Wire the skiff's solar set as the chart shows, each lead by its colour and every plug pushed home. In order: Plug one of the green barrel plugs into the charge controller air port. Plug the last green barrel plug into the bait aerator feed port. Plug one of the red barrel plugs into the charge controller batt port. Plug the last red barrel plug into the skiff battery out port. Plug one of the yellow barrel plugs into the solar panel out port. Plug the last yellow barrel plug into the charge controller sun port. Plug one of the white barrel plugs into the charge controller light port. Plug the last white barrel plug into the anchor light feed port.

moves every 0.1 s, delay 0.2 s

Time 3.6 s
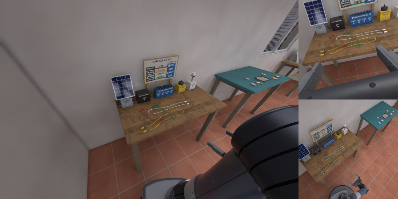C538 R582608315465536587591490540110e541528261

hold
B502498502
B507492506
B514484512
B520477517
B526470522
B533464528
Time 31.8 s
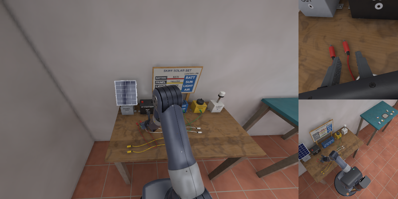C538 R485678392464569563587500549031e516558325

R489516517503494502500
R493515512
R496511506501499500500
R498506502
hold
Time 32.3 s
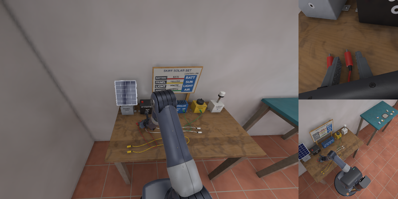C538 R480686400458566563583500556031e514568333

hold
R501500499500500500469
hold
R501500500
hold
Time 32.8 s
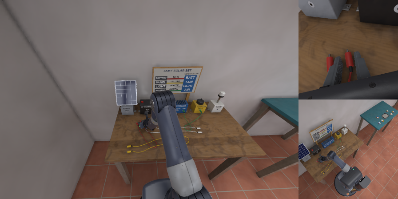C538 R480686400457565563583500556017e514569333

hold
R501500500
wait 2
R502493500500501500500
R503480500500503500500
R510469501500506501500
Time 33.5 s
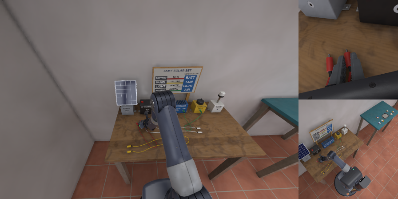C538 R480685400458565563583500555013e514568332

R522464502499509502500
R535467504499510502500
R544475505499511502500
R548485505499511502500
R551491506499511501500
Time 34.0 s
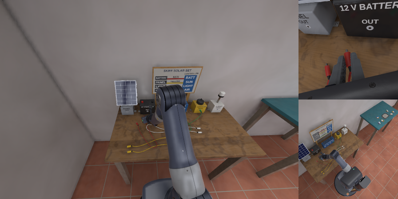C538 R494669402467565568591503541013e522555324

R552496507499511501500
R552498508500511502500
R551501509500511502500
R551504511500511501500
R548508514500511501500
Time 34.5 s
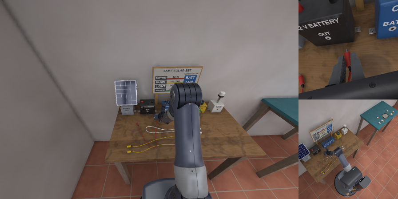C538 R521667406479565573597507522013e535554324

R543513519500512502500
R532516522500510502500
R518518521500507501500
R507513514500504500500
R502505506
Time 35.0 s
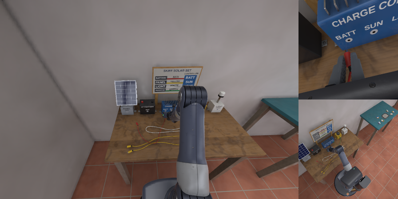C538 R540675417490565575599510504013e543562331

hold
hold
hold
hold
hold
R499499498
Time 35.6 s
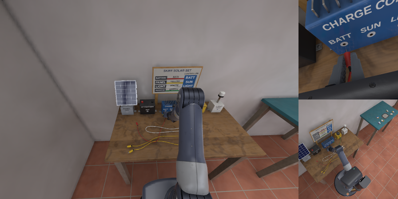C538 R541677419491565575599510503013e543564333

hold
R500499499
hold
hold
hold
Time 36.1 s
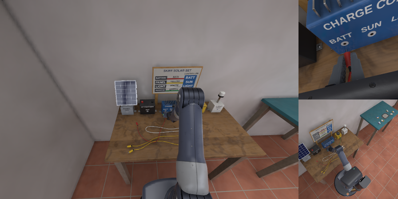C538 R541677418491565575599510503013e542564333

R500499501
R500498503501500501500
R500498504
R500498504
R500499504
R500499505
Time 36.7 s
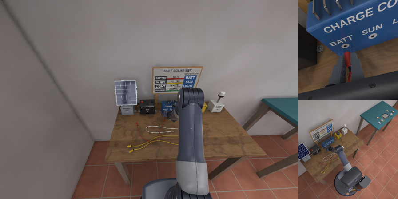C538 R541676420491565576599511503013e543565333

R500499505
R500499505
R500499505
R501499506
R501499507
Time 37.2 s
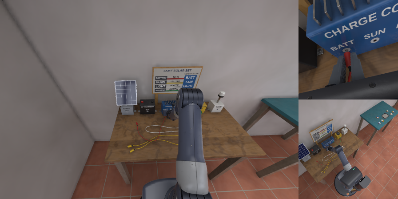C538 R540676423491565576599511503013e542566334

R501499509
R500499510
R500499512
R501499511
R501499500501500500500
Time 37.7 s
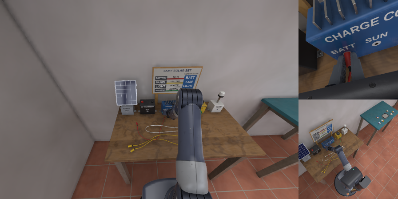C538 R540676425491565575599511503013e542567335

hold
hold
hold
hold
hold
R501498499
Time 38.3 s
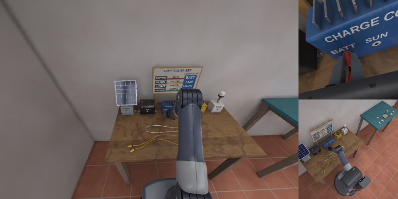C538 R540676424491565575599511503013e542566335

R501498498
hold
hold
R501498498500500500518
hold
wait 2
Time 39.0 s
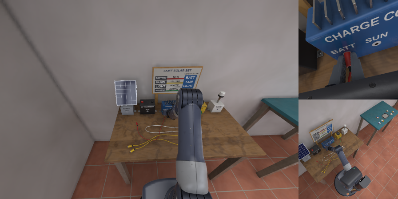C538 R540676424491565575599511503020e542566334

hold
hold
R499493495
R497482489501498500500
R488475481501495499500
R476475474500492498500
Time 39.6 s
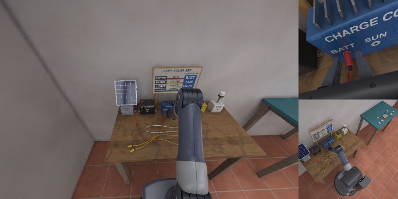C539 R540674423490565575599511503031e542563332

R464481470499490497500
R459488469499489498500
R456494470499489499500
R455497471499490498500
R454500472499490498500
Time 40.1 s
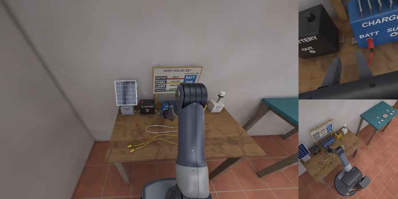C538 R524664409480566573598507520031e535552322

R454502472499490498500
R454505473499490498500
R454506474499490499500
R454509475500490499500
R455514477500489498500
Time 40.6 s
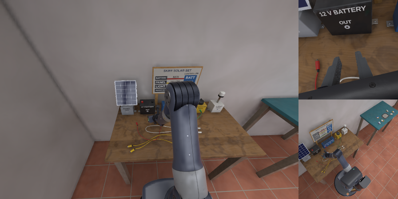C538 R498665394470568567593503537031e523549317

R461520483500490498500
R472526491500492498500
R484522497500495499500
R494510499
hold
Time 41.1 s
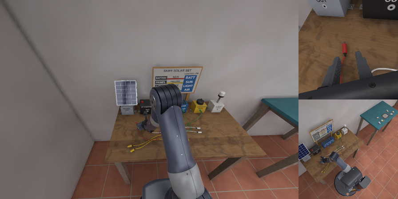C538 R478676385462570561585500552031e512556322

hold
hold
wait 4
R495504509502498501500
R489509518503497501500
R488514520503498502500
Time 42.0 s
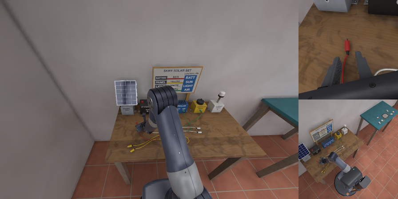C538 R477677386461569561585500553031e511558323

R489515518503498502500
R492514513
R496511507
R498506502
hold
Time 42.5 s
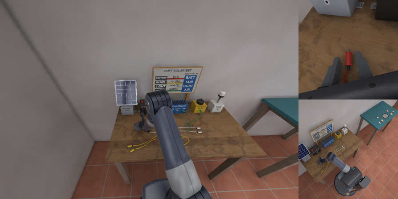C538 R471685395457566562582500557031e508568330

hold
R500500499500499500470
hold
hold
hold
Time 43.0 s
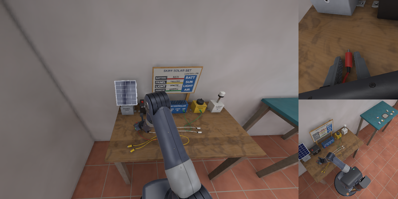C538 R471686395457565562582500557017e508568331

hold
hold
R502495500500502501500
R503485500499504502500
R505475502497506504500
R509472504496510507500
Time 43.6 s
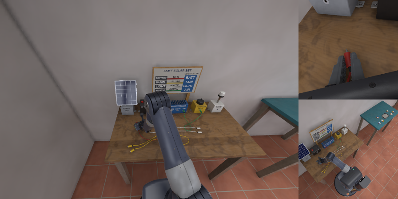C538 R471683395458565563584502555013e508566329

R515475507496512509500
R521480510496513509500
R526486512496513509500
R529492514497514509500
R528498516498513509500
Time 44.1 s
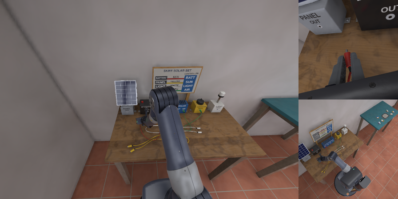C538 R480672400462564567592519535013e515558325

R528501517498513510500
R525504519498513510500
R521506521499513510500
R515508521499511508500
R509510520500508505500
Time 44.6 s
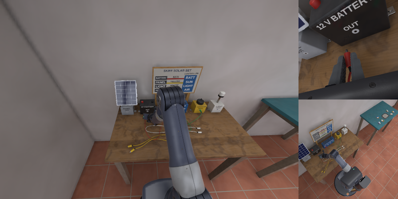C538 R494673410468560573592537510013e521562330

R503508514500504503500
R501503506
hold
hold
hold
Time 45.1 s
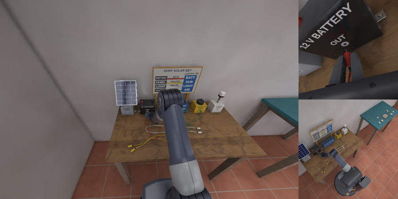C538 R496677417470559575591542503013e522567334

hold
hold
hold
R500499499
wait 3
R501498500
R501498502500501500500
R501498503
R500499503
R500499504500500501500
R500499505
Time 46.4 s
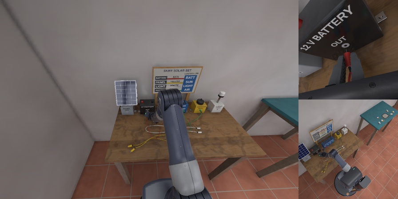C538 R496676418471559575591542503013e521567334

R501499505
R501499504
R501499504
R501499506
R501499507
